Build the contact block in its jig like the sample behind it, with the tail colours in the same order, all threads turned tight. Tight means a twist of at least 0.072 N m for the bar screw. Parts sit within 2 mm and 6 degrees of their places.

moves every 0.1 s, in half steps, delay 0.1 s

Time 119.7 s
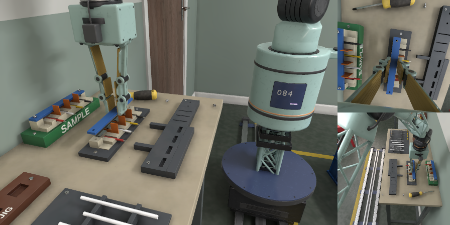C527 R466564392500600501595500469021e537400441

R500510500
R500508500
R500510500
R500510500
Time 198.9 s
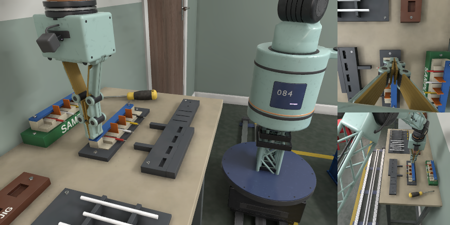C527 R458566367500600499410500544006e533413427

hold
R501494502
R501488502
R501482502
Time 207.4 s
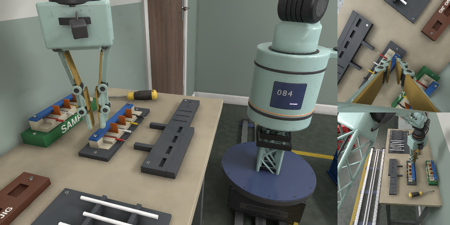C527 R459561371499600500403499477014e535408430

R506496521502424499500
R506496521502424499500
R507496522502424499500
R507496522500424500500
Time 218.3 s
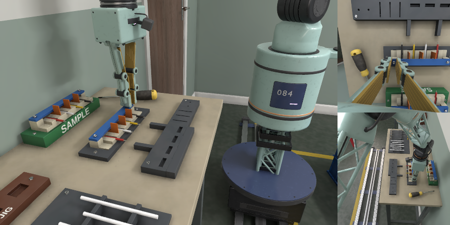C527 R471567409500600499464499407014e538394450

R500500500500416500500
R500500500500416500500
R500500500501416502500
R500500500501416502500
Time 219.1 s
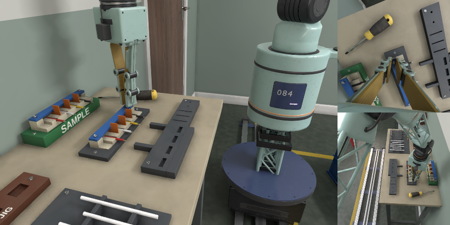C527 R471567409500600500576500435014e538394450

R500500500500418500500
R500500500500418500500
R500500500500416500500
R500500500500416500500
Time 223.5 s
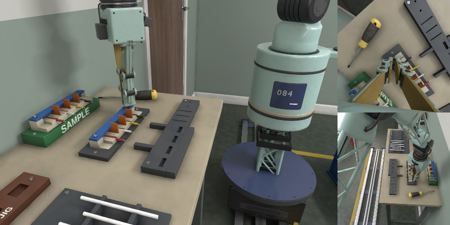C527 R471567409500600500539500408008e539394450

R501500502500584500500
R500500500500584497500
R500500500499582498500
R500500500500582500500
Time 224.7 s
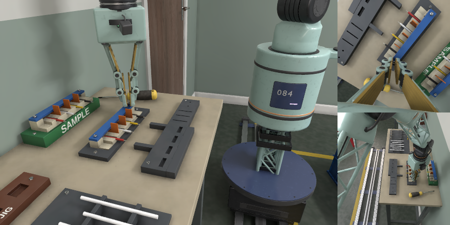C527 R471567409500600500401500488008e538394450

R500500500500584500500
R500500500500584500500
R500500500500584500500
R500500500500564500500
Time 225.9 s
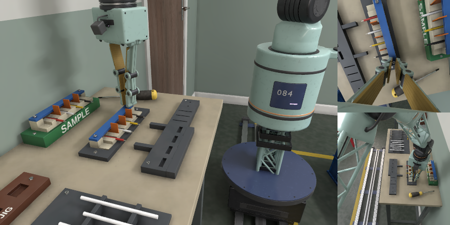C527 R471567409500600500420500560014e538394450

R500500500500416500500
R500500500500416500500
R500500500500416500500
R500500500500418500500
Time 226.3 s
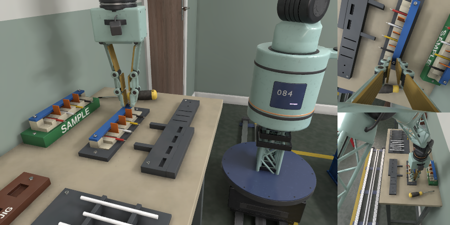C527 R471567409500600500400500503014e538394450

R500500500500418500500
R500500500500416500500
R500500500500416500500
R500500500500418500500
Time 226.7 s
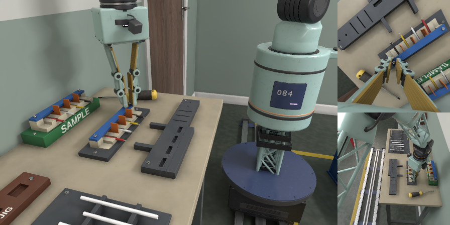C527 R471567409500600500417500445014e538394450

R500500500500418500500
R500500500500416500500
R500500500500416500500
R500500500500418500500
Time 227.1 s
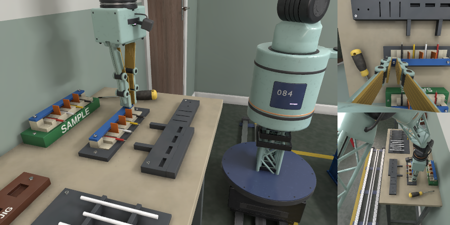C527 R471567409500600500464500407014e538394450

R500500500500418500500
R500500500500416500500
R500500500500416500500
R500500500500418500500
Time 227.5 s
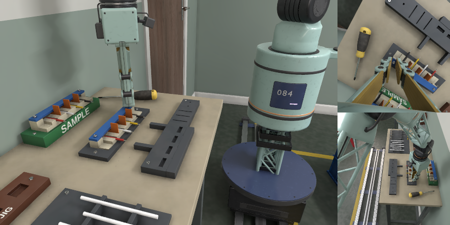C527 R471567409500600500524500403014e538394450

R500500500500418500500
R500500500500416500500
R500500500500416500500
R500500500501418502500
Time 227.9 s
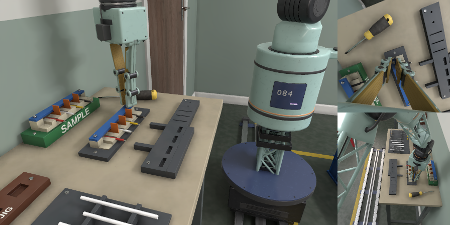C527 R471567409500600499576499435014e538394450

R500500500501418502500
R500500500500416500500
R500500500500416500500
R500500500500418500500
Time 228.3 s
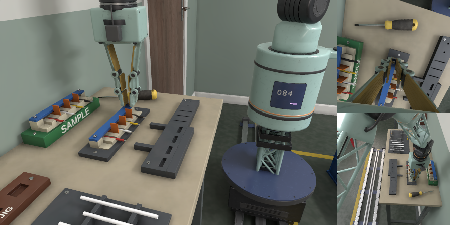C527 R471567409500600500600500491014e538394450

R502498499500418500500
R500500500500416500500
R500500500500416500500
R500500500500418500500
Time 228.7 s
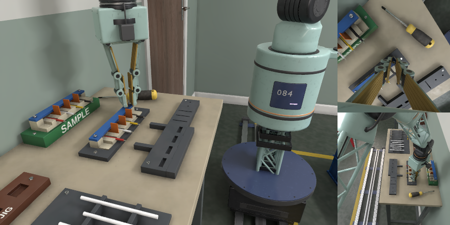C527 R471567409500600500587500550014e538394450

R500500500500418500500
R500500500500416500500
R500500500500416500500
R500500500500416500500
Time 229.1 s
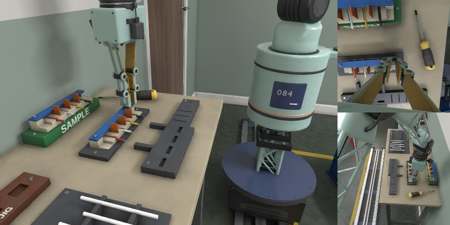C527 R471567409500600500542500591014e538394450

R500500500500418500500
R500500500500418500500
R500500500500436500500
R500500500500468500500
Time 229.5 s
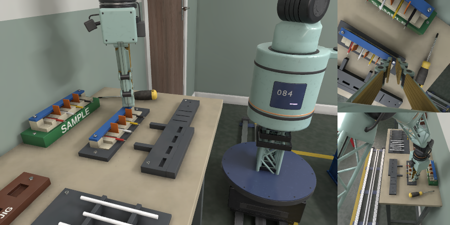C527 R471567409500600500482500598014e538394450

R500500500500492500500
hold
hold
R500500500500506500494
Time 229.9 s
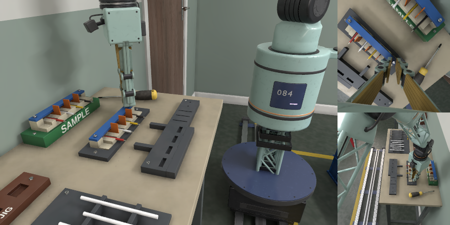C527 R471567409500600500468500595014e538394450

R500500500500516500500
R500500500500542500500
R500500500500568500500
R500500500500582500497
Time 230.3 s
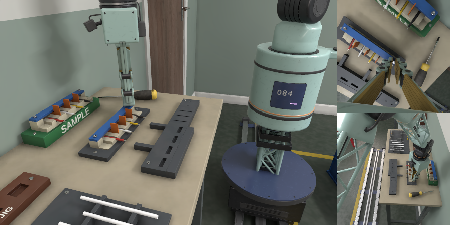C527 R471567409500600500489500599008e538394450

R500500500500584500500
R500500500500584500500
R500500500500584500500
R500500500500584500500
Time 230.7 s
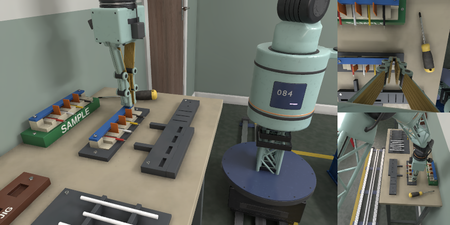C527 R471567409500600500549500587007e538394450

R501500502500584500500
R501500502500584500500
R501500502500582500500
R500500500500582500500
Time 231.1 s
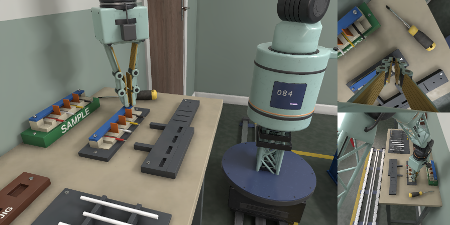C527 R471567409500600500590500543007e538394450

R501500502500584500500
R501500502500584500500
R501500502500584500500
R501500502502584499500
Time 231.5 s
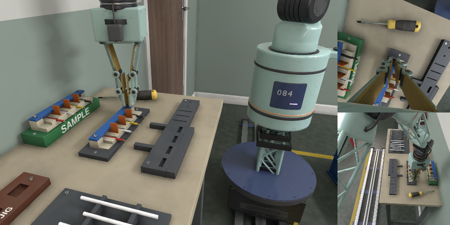C527 R471567409500600500599500483007e539394450

R501500502500582497500
R501500502499582498500
R501500502500584500500
R501500502500584500500
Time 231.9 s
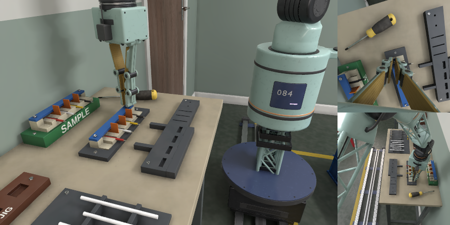C527 R471567409500600499571500429007e538394450

R501500502500582500500
R501500502500582500500
R500500500502584499500
R500500500502584499500
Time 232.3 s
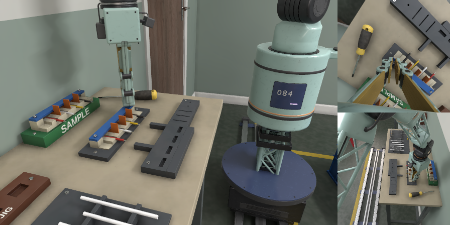C527 R471567409499600500517500401007e539394450

R500500500500584500500
R501500502500582500500
R500500500500584500500
R500500500500584500500
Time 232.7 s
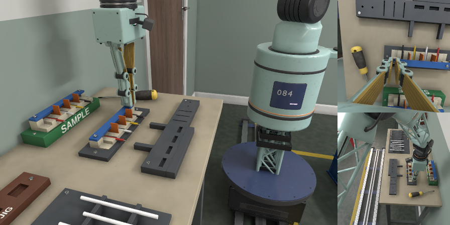C527 R471567409500600500457500410007e539394450

R500500500500584500500
R500500500500582500500
R500500500500582500500
R500500500498584501500
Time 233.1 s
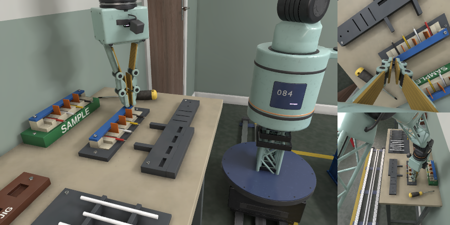C527 R471567409500600500413500451007e538394450

R500500500498584501500
R500500500500584500500
R500500500500582500500
R500500500500582500500
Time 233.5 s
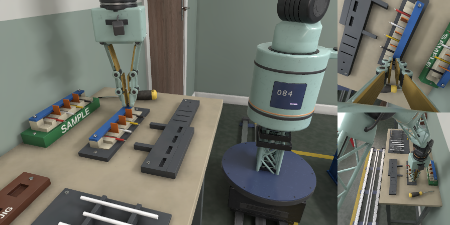C527 R471567409500600500401500511007e539394450

R500500500500584500500
R500502500500584500500
R500500500500564500500
R500500500500532500500
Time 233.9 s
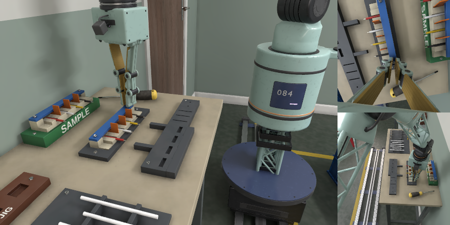C527 R471567409500600500425500566007e538394450

hold
hold
R500500500500492500506
R500500500500484500500
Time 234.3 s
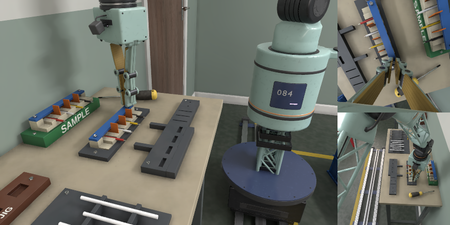C527 R471567409500600500430500571007e538394449

R500500500500458500500
R500500500500432500500
R500502500500418500500
R500500500500416500500
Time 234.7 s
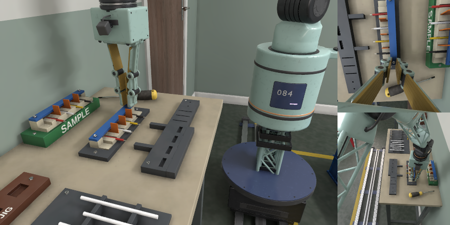C527 R471567409500600500409500541014e538394449

R500500500500416500500
R500500500500416500500
R500500500500416500500
R500500500500416500500
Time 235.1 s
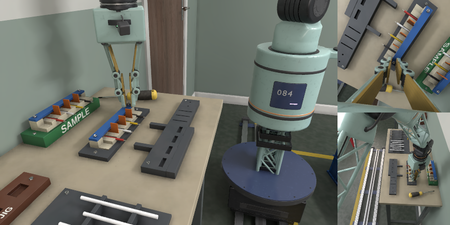C527 R471567409499600500402500480014e539394450

R500500500500416500500
R500500500500418500500
R500500500500418500500
R500500500500416500500
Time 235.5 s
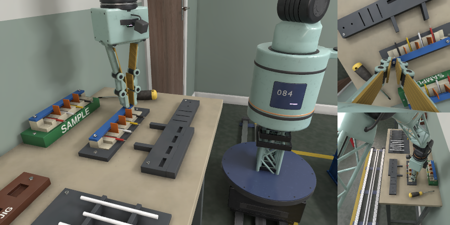C527 R471567409499600500431499427014e539394450

R500500500502416499500
R500500500502416499500
R500500500500416500500
R500500500500418500500
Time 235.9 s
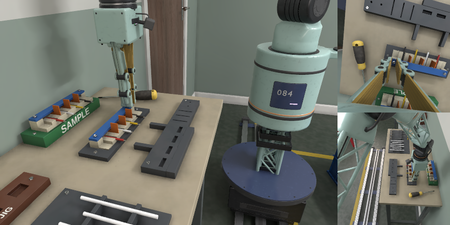C527 R471567409500600500487500401014e538394450

R500500500500418500500
R500500500500416500500
R500500500500416500500
R500498500500416500500
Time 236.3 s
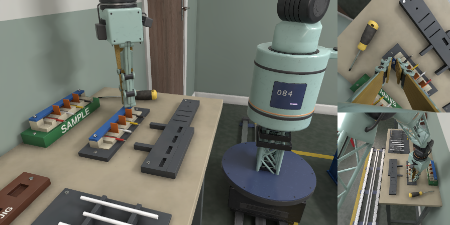C527 R471567409500600500546500411014e538394450

R500500500500418500500
R500500500500418500500
R500500500500416500500
R500500500500416500500
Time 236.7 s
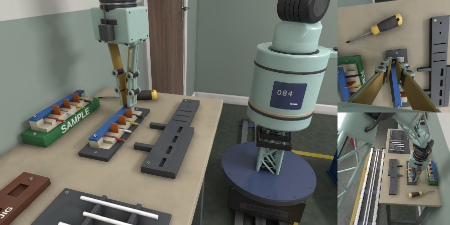C527 R471567409500600500589500454014e538394450

R500500500500418500500
R500500500500418500500
R500500500500416500500
R500500500500416500500
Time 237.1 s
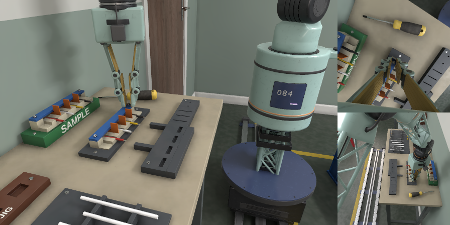C527 R471567409500600500599500514014e538394450

R500500500500418500500
R500500500500416500500
R500500500500416500500
R500500500500416500500
